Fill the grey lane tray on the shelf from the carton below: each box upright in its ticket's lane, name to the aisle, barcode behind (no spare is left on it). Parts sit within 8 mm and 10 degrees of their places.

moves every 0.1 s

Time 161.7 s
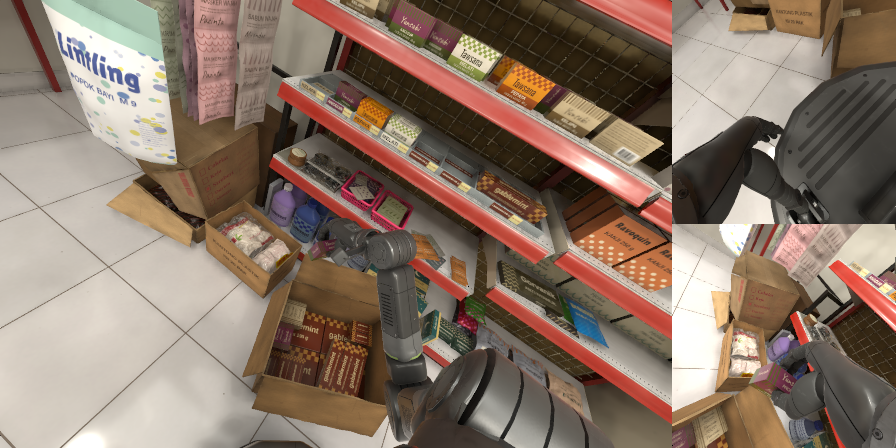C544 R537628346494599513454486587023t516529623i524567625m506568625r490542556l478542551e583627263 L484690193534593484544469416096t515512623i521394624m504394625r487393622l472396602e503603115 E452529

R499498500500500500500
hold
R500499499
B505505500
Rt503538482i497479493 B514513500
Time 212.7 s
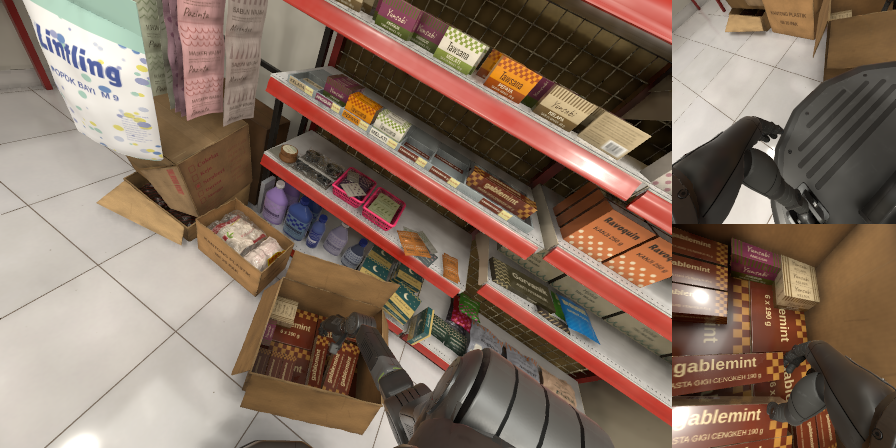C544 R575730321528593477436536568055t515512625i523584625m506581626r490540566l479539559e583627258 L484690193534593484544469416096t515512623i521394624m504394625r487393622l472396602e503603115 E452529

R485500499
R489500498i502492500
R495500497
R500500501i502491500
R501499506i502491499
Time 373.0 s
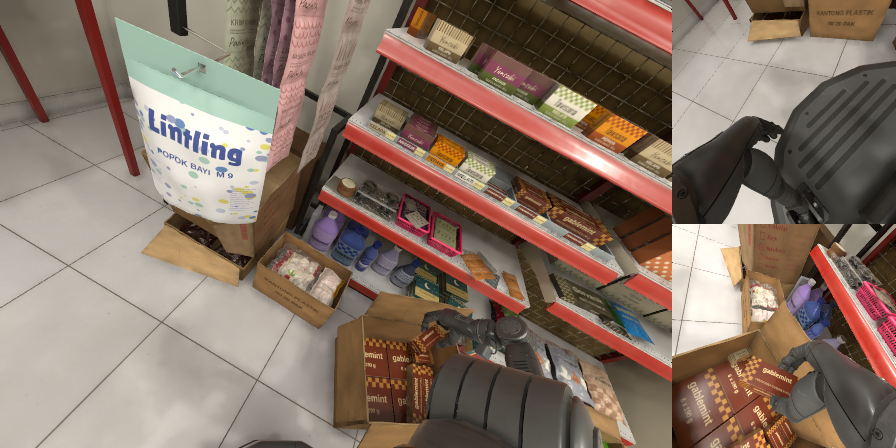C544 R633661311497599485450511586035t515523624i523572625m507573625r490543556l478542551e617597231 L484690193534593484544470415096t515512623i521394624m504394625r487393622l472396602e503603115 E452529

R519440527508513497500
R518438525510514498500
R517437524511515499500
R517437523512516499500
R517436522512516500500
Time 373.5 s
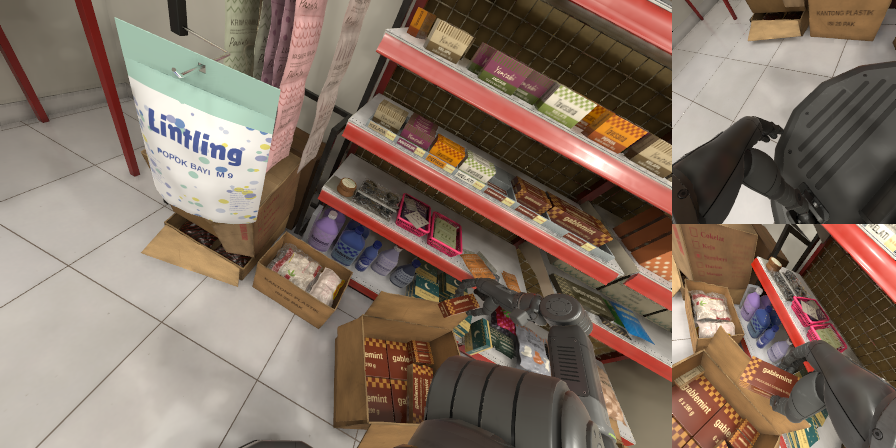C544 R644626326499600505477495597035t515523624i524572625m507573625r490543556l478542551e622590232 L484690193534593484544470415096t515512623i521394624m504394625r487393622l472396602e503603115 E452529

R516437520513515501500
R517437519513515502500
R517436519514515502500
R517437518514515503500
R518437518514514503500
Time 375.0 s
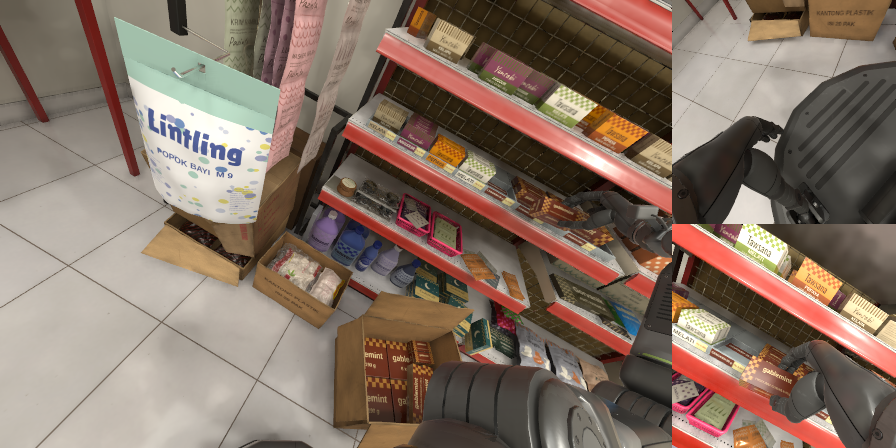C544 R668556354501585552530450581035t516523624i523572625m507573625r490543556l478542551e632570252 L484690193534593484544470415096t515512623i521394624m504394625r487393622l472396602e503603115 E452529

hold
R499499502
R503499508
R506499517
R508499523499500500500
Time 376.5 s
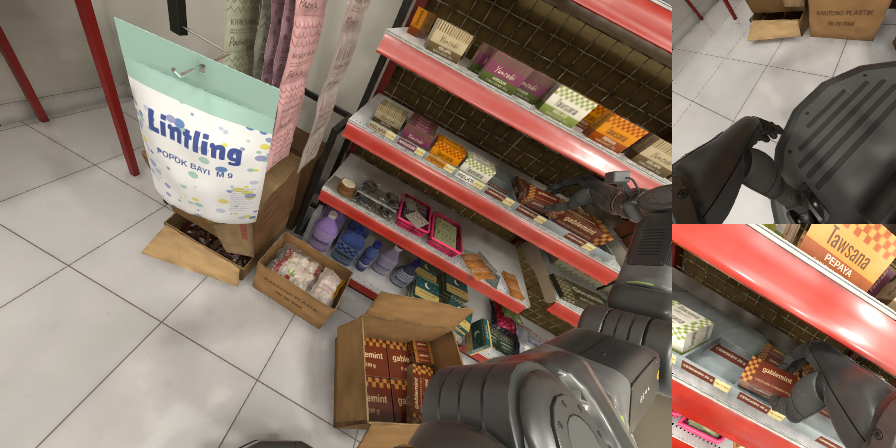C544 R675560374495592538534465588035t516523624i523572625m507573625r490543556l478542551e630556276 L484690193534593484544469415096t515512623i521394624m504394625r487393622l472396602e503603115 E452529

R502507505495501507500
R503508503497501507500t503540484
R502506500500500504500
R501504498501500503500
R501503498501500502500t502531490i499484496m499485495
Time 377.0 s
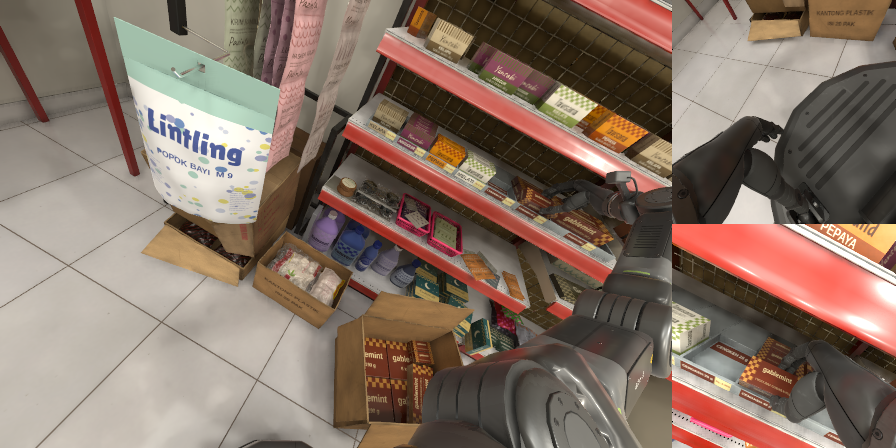C544 R676564374486592535537472588035t515523624i523572625m506573625r490543556l478542551e628554280 L484690193534593484544469415096t515512623i521394624m504394625r487393622l472396602e503603115 E452529

R501502498t501511498i500495499m500494499
R500500499t500499500i500501500m500501500
Rt500499500i500501500
Rt500499500i499502500m500502500
Rt500499500m500502500
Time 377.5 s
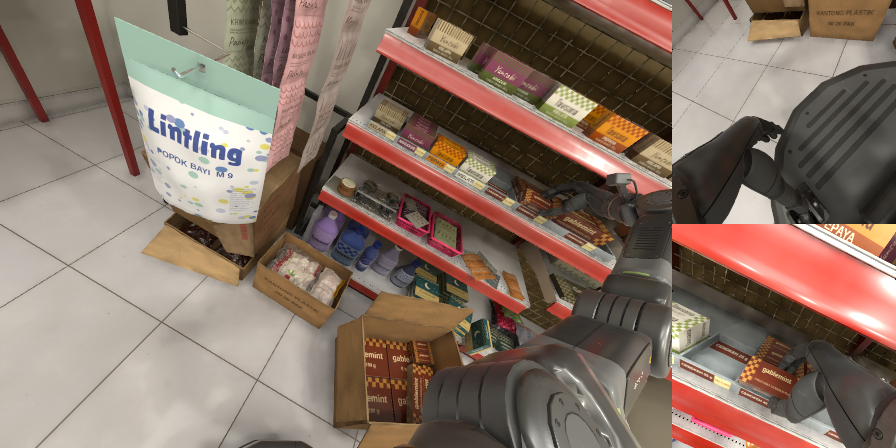C544 R676564374486592536537472588041t516519624i523575625m507575625r490543556l478542551e628554280 L484690193534593484544469415096t515512623i521394624m504394625r487393622l472396602e503603115 E452529

Rt500497499i500504500m500505500
R499498499501500499500t499495499m500506500r500499502l500499501
R498497498503500499500t499496500i500503500m500507501r500498506l501498505
R498494497504500499500m500509501r500499504l500498504
R498491497504500498500t500497501i500502500m499510501r500497505l501498506
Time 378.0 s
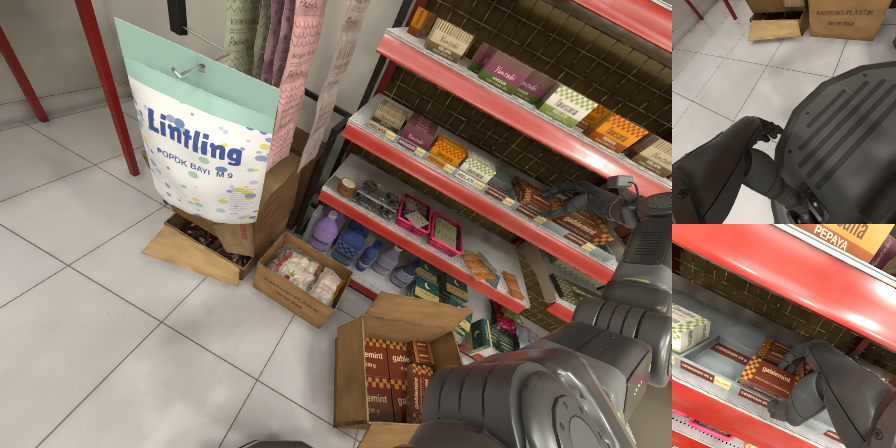C544 R676563373487591539537468587051t515514624i523579625m507582625r490542560l478540555e629556278 L484690193534593484544469415096t515512623i521394624m504394625r487393622l472396602e503603115 E452529

R498489498504500498500t500498500m499509500r500498504
R498490498505500498500t500499500m499500500l501499504
R498493498m500495500r500500502
R498497498m501493500r500500502
R496497494
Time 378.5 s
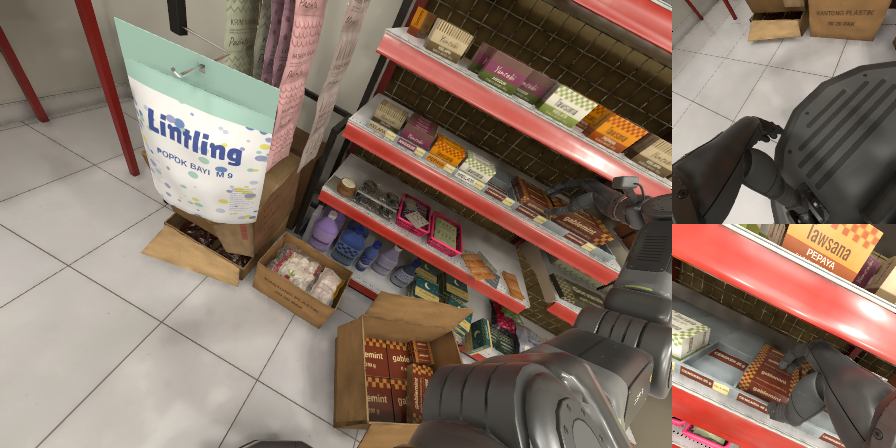C544 R676560373489589544536462585053t515513624i524580625m506582625r490539565l479539559e629558276 L484690193534593484544469415096t515512623i521394624m504394625r487393622l472396602e503603115 E452529

R494497488r500501501
R492496480
R490496477
R491496480
R493497487
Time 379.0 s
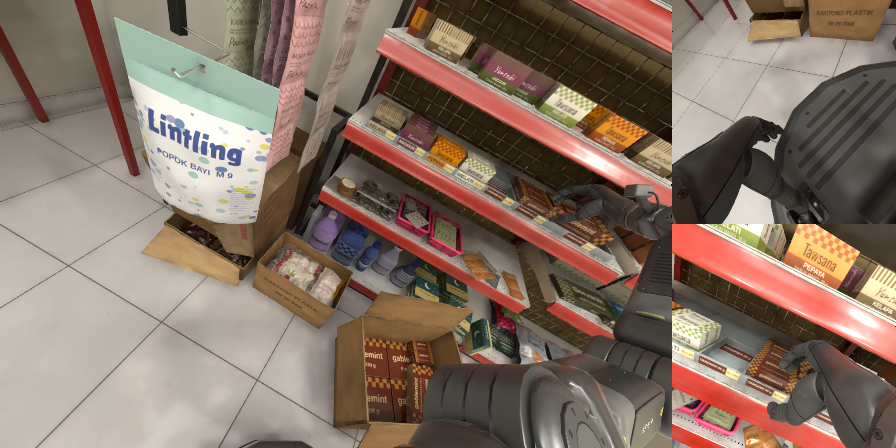C544 R672558364490589544537462585052t515513624i524580625m507581625r490540566l479539559e631562266 L484690193534593484544470415096t515512623i521394624m504394625r487393622l472396602e503603115 E452529

R496498494
hold
hold
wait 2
R498498500
hold
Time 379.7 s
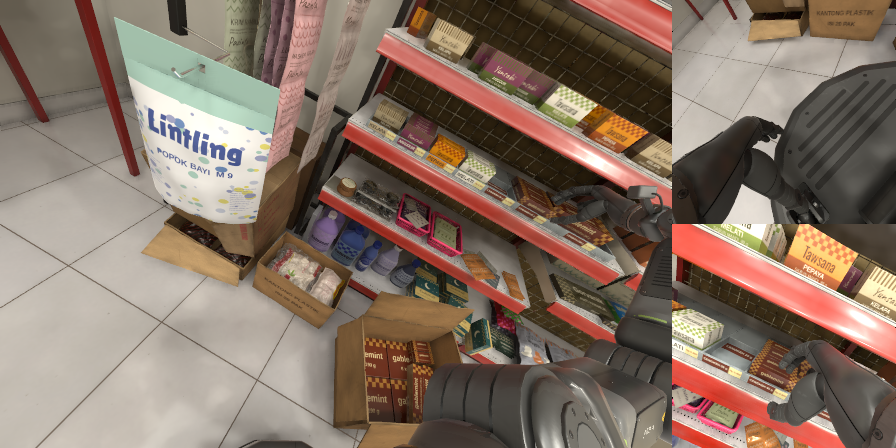C544 R671558363489589544536462585052t515513624i524580625m507581625r490540566l479539559e632563265 L484690193534593484544470415096t515512623i521394624m504394625r487393622l472396602e503603115 E452529

hold
hold
R495500496499498499500
R489502492499496499500
R477508489498493499500
R465514489497490499500
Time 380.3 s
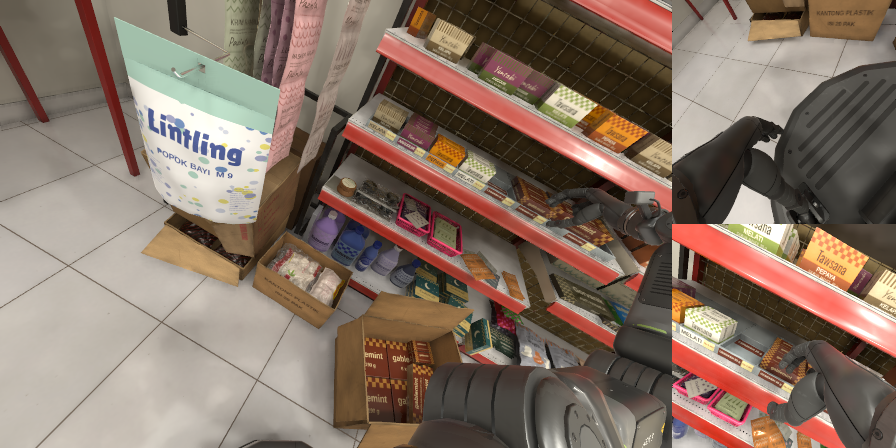C544 R665561359488590541530464588052t515513624i524580625m507581625r490540566l479539559e632565261 L484690193534593484544470415096t515512623i521394624m504394625r487393622l472396602e503603115 E452529

R452521491496488499500
R444526493496487499500
R440529494496488499500
R439530495496488499500
R439531496496488498500
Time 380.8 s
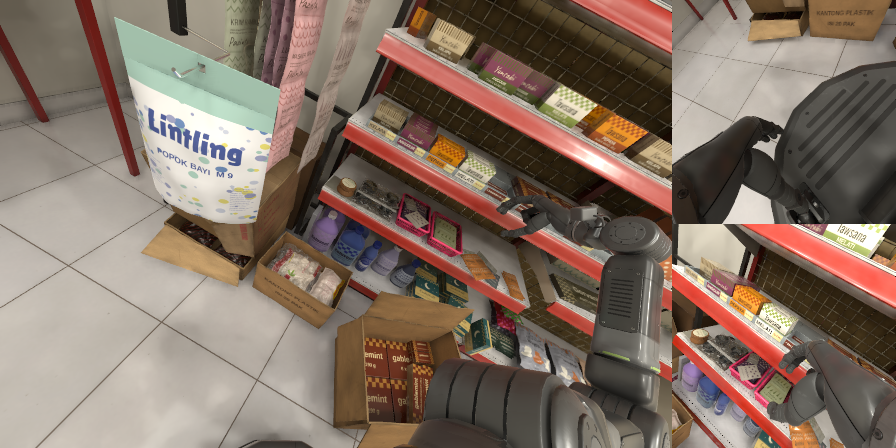C544 R636575355483593532509469595052t515513624i524580625m507581625r490540566l479539559e630577253 L484690193534593484544470415096t515512623i521394624m504394625r487393622l472396602e503603115 E452529

R439531496496489498500
R439530496497489498500e496511489
R438530496497489497500e496510493
R439531495497490497500e496510495
R438531495498490496500
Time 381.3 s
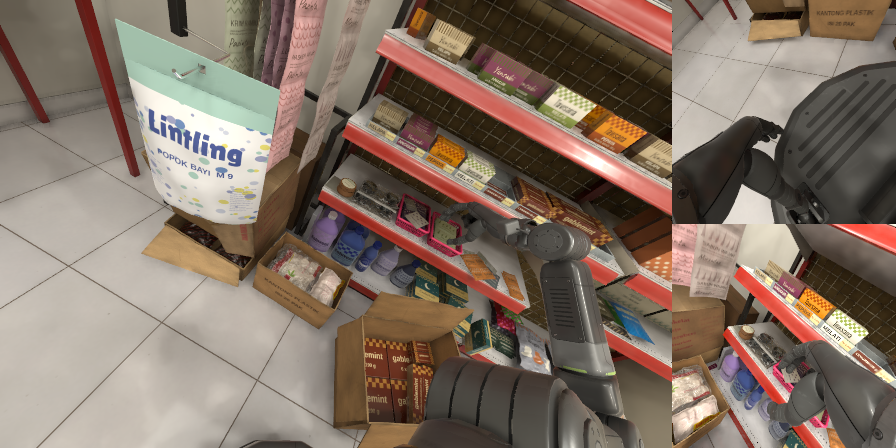C544 R608590353483595524492474596052t515513624i524580625m507581625r490540566l479539559e627583248 L484690193534593484544469415096t515512623i521394624m504394625r487393622l472396602e503603115 E452529

R439531494498490496500
R438530493498490495500
R438530493498490495500
R439529493499491495500
R439530493498491495500
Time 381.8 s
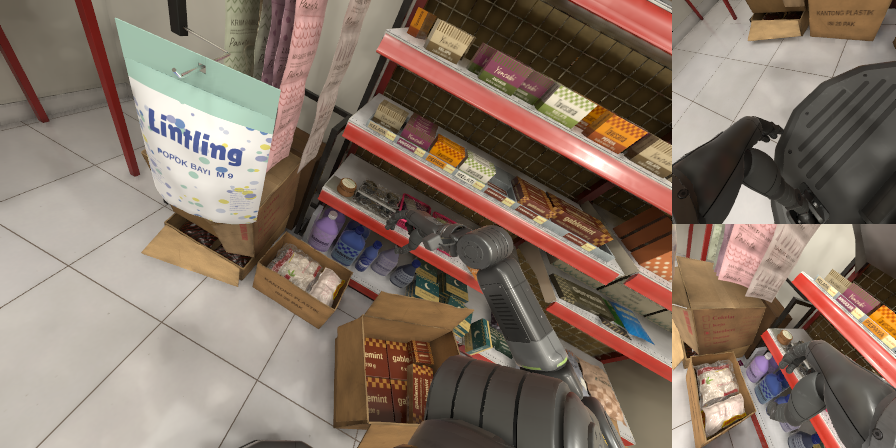C544 R574609349488598518472479594052t515513624i524580625m507581625r490540566l479539559e626587252 L484690193534593484544469415096t515512623i521394624m504394625r487393622l472396602e503603115 E452529

R438530492498490496500
R440529493498491496500
R441528493499491496500
R447525493499493497500
R457521494499494498500
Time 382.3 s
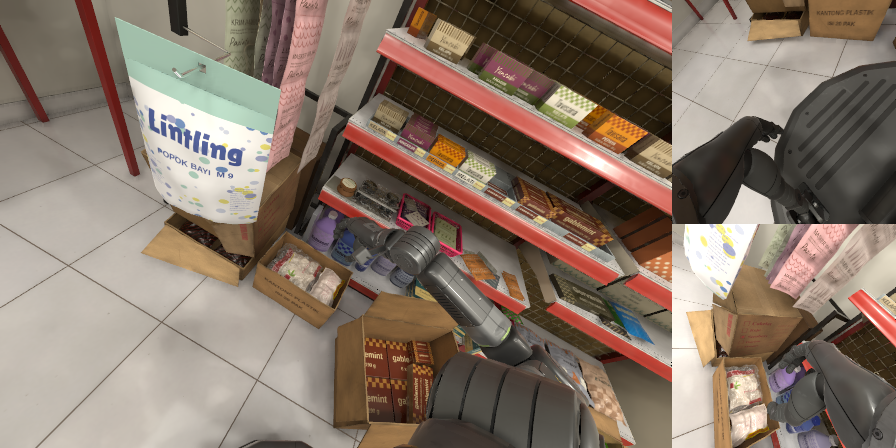C544 R547622345493599514458484589052t515513624i524580625m507581625r490540566l479539559e622590269 L484690193534593484544469415096t515512623i521394624m504394625r487393622l472396602e503603115 E452529

R470514496499496499500
R482508497499498499500
R492503498
hold
hold
hold
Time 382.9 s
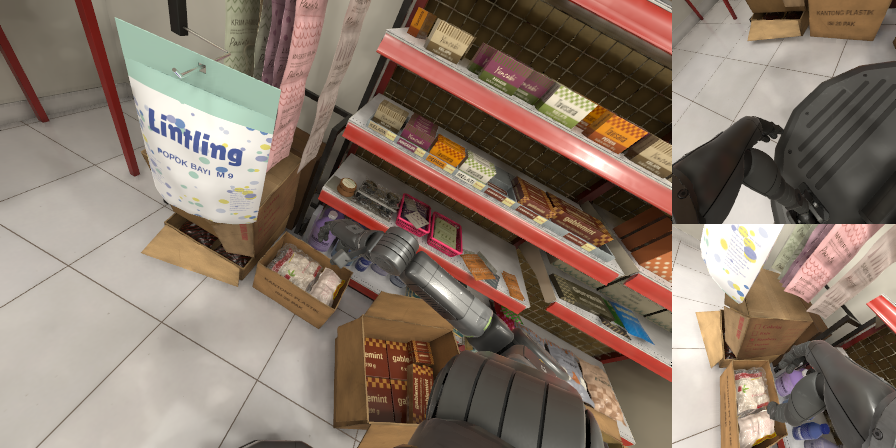C544 R538627344494599512454486588052t515513624i524580625m507580625r490540566l479539559e619591276 L484690193534593484544469415096t515512623i521394624m504394625r487393622l472396602e503603115 E452529

hold
hold
R500500499
hold
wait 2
B496500501
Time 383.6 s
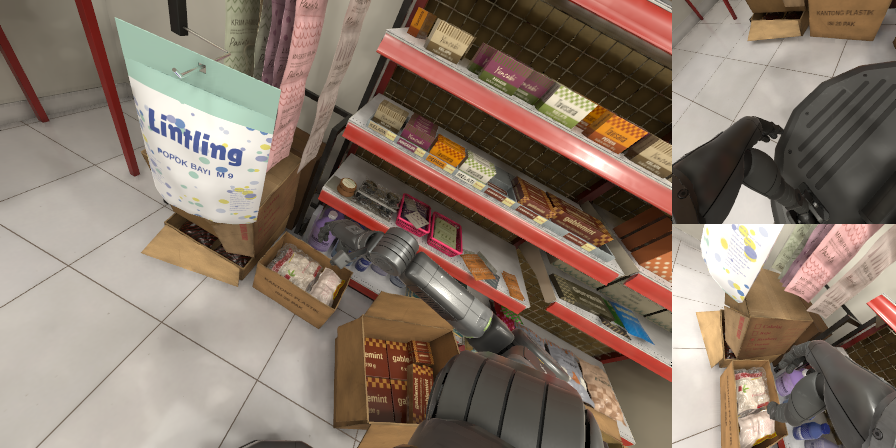C544 R538627344494599512454486588052t515513624i524580625m507580625r490540566l479539559e620591275 L484690193534593484544469415096t515512623i521394624m504394625r487393622l472396602e503603115 E452529

B485501505
B469503511
B454504516
B445505519
B442505520
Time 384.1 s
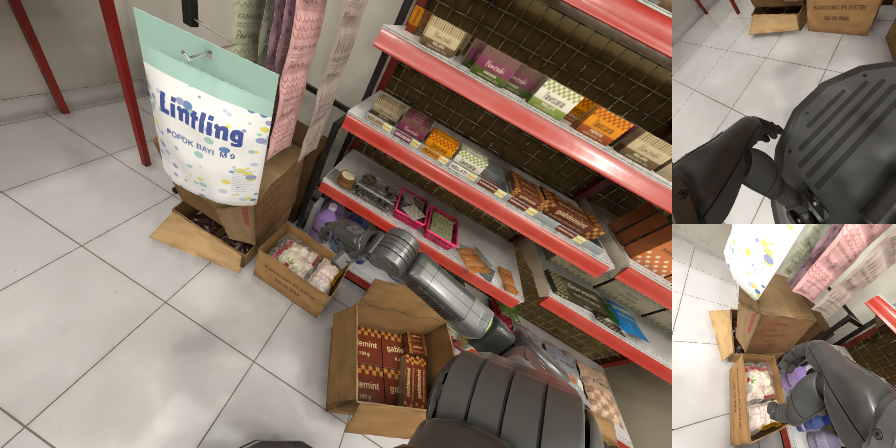C544 R538627344494599512454486588052t515513624i524580625m507580625r490540566l479539559e618591277 L484690193534593484544469415096t515512623i521394624m504394625r487393622l472396602e501603117 E452529

B446504519
B456503516
B469503512
B485501506
B493496502
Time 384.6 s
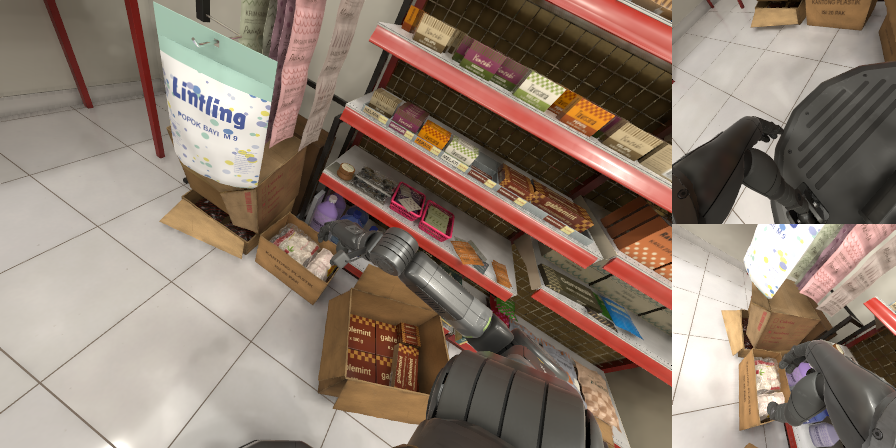C544 R538627345494599513454486588052t515513624i524580625m507580625r490540566l479539559e619591277 L484690194534593484544470415096t515512623i521394624m504394625r487393622l472396602e503604116 E452529

B490488501
B480480503
B471471505
B463464507
B458458508
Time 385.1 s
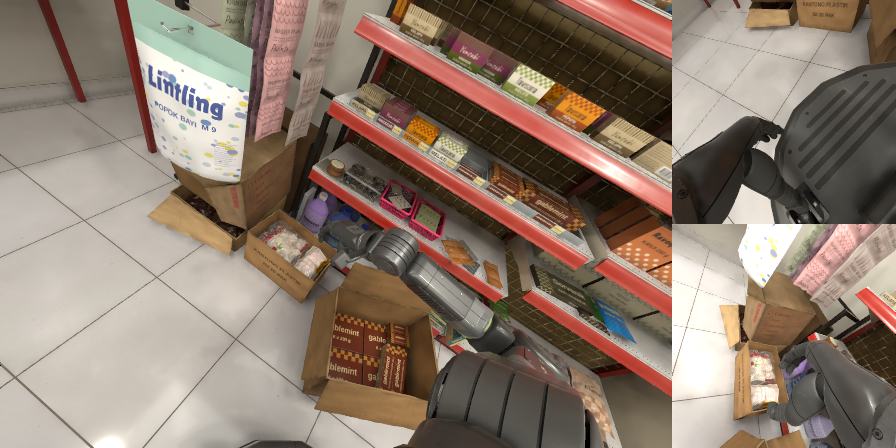C544 R539627344494599512454486588052t515513624i524580625m507580625r490540566l479539559e617591275 L484690193534593484544469415096t515512623i521394624m504394625r487393622l472396602e500603115 E452529

B455454508
B454453508
B453453509
B454455509
B459459507
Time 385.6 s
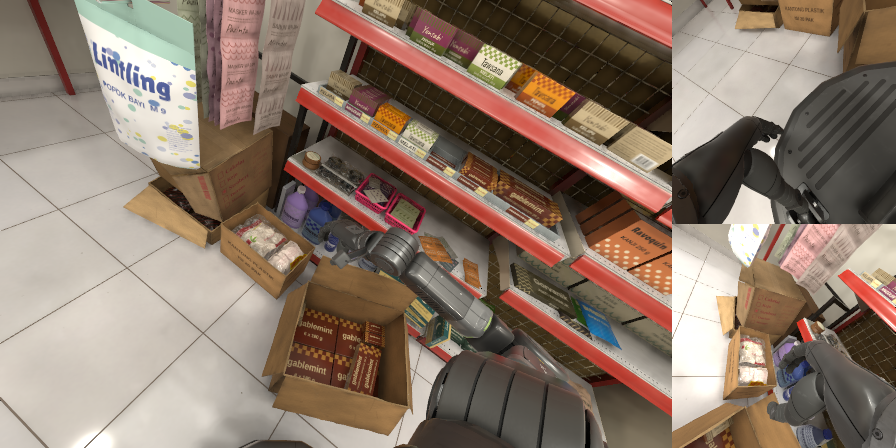C544 R538627344494599512454486588052t515513624i524580625m507580625r490540566l479539559e616591275 L484690193534593484544470415096t515512623i521394624m504394625r487393622l472396602e499603115 E452529

B465464506
B472471505
B480480504
B489490502
hold
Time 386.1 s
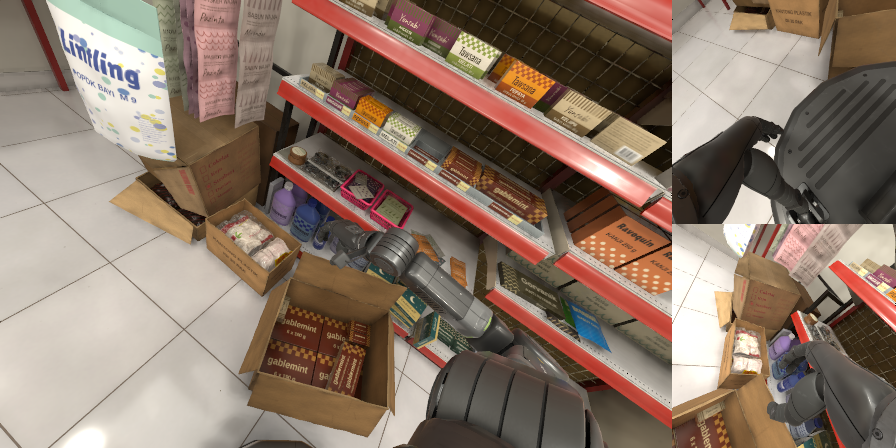C544 R538627344493599513454486588052t515513624i524580625m507580625r490540566l479539559e618591276 L483690193534593484544470415096t515512623i521394624m504394625r487393622l472396602e502603115 E452529

hold
hold
hold
hold
hold
hold
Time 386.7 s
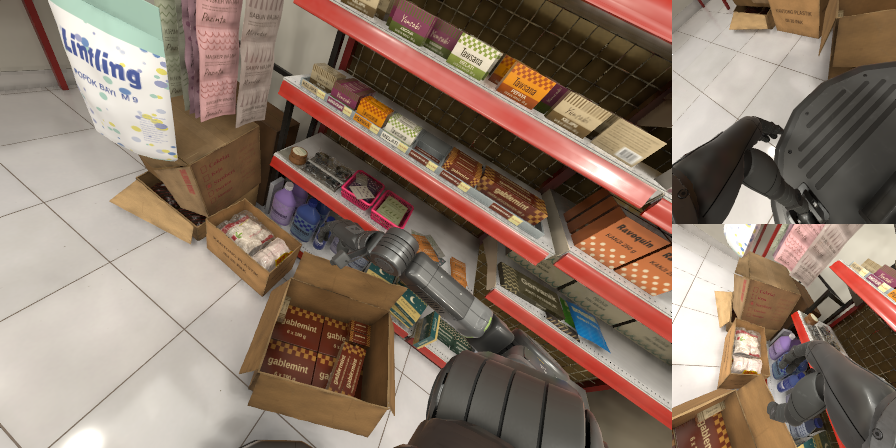C544 R538627344494599512454486588052t515513624i524580625m507580625r490540566l479539559e620591276 L484690193534593484544469415096t515512623i521394624m504394625r487393622l472396602e503603115 E452529

R499505499501498499500
R499513497502496498500t500499500i500502500m500502500
R497525495503493496500
R496534493506489493500
R495544491508485490500t500499500
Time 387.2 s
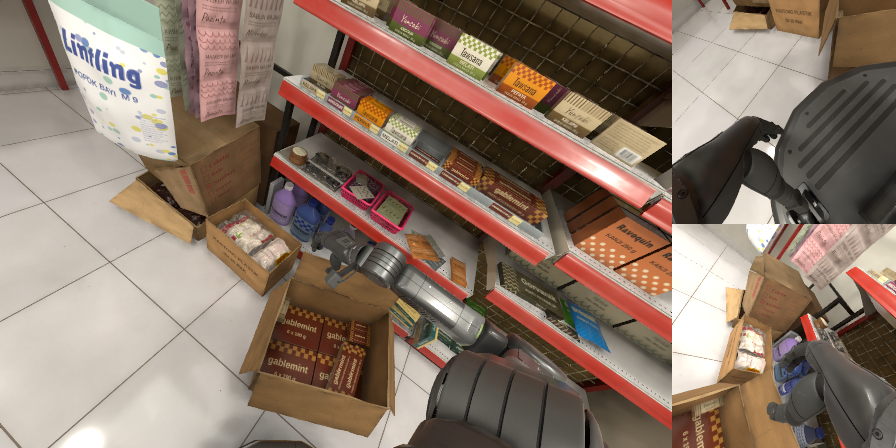C544 R537637343498599517445485582055t515512624i524582625m507582625r490540566l479539559e619592274 L484690193534593484544469415096t515512623i521394624m504394625r487393622l472396602e503603115 E452529

R496549489510481488500t500497500i500502500m500502500
R499551489511479488500i500503500m500503500
R503552488512477489500t500497500
R507552488512475489500
R510551489511474490500t500497500i500502500m500502500
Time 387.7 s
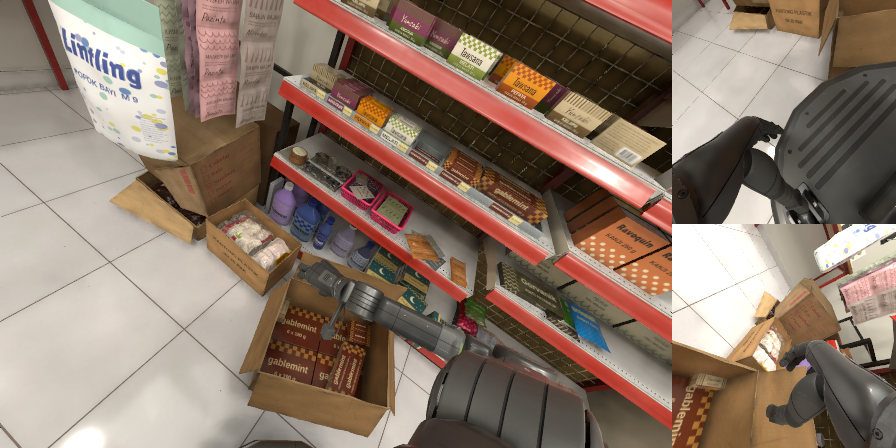C544 R539666338508591540413487548061t515509624i524585625m507585625r490540566l479539559e619595270 L484690193534593484544469415096t515512623i521394624m504394625r487393622l472396602e503603115 E452529

R511548491509474491500t500497500i500503500m500503500
R511546491508474491500
R510544493507473492500
R508542494506473492500t500497500i500502500m500502500
R504540496505473491500i500503500m499503500
